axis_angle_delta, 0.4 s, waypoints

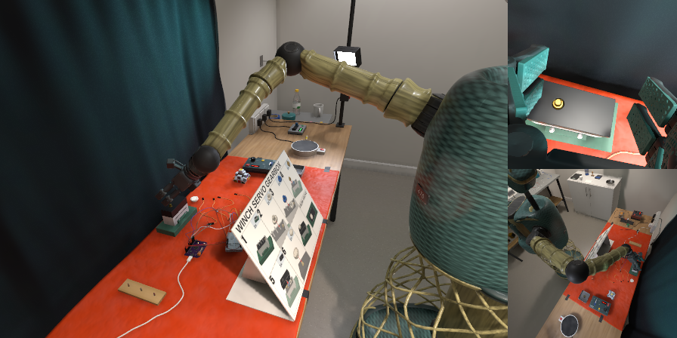R 943 -233 130, 69 -25 -68, -34 -94 0, 90. Base. Camera 594 616 701, 5 -87 -50, -100 -3 -5

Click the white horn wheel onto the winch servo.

position: -2.6 -7.9 0.0; rotation: 0.82 0.50 -0.26 0.1; gripper: 5.6
base: 0.0 0.0 0.0
